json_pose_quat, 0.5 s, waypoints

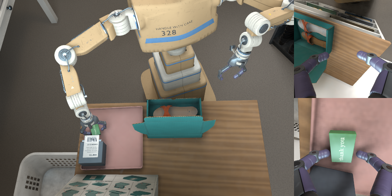R 368 -574 751, 18 0 -98, -3 100 0, 55, tips 0 -36 135, 0 35 135. L 389 134 955, 16 -34 -93, 3 94 -34, 58, tips 0 38 136, 0 -38 138. Base. Camera 938 -287 2155, -43 2 -90, 27 96 -11
{"right": {"position": [0.368, -0.574, 0.751], "rotation": [0.089, -0.018, 0.996, -0.001], "gripper": 0.055, "thumb": [0.000, -0.036, 0.135], "index": [0.000, 0.035, 0.135]}, "left": {"position": [0.389, 0.134, 0.955], "rotation": [0.083, 0.002, 0.982, -0.172], "gripper": 0.058, "thumb": [0.000, 0.038, 0.136], "index": [0.000, -0.038, 0.138]}, "base": [0.000, 0.000, 0.000]}

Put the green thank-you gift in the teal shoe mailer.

{"right": {"position": [0.368, -0.577, 0.747], "gripper": 0.041, "thumb": [0.000, -0.031, 0.130], "index": [0.000, 0.027, 0.131]}, "left": {"thumb": [0.000, 0.037, 0.136], "index": [0.000, -0.037, 0.137]}}
